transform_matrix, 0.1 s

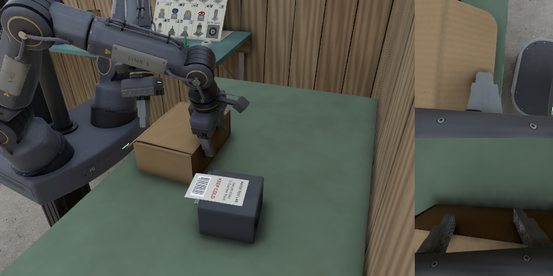R 521 53 67, -3 30 -95, 12 -94 -31, 76. L 310 29 69, 25 -39 -88, -97 -12 -22, 0. Base. Camera 892 -554 525, -46 71 -54, 85 52 -4
right matrix: 0.992 0.124 -0.030 0.521 0.127 -0.944 0.304 0.053 0.009 -0.305 -0.952 0.067; gripper: 0.076
left matrix: 0.014 -0.968 0.251 0.310 -0.912 -0.116 -0.394 0.029 0.410 -0.223 -0.884 0.069; gripper: 0.000
base: 0.000 0.000 0.000

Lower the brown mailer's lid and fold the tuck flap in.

right matrix: 0.992 0.123 -0.038 0.518 0.128 -0.945 0.302 0.053 0.001 -0.305 -0.952 0.067
left matrix: -0.033 -0.930 0.366 0.322 -0.918 -0.117 -0.380 0.031 0.396 -0.349 -0.849 0.068
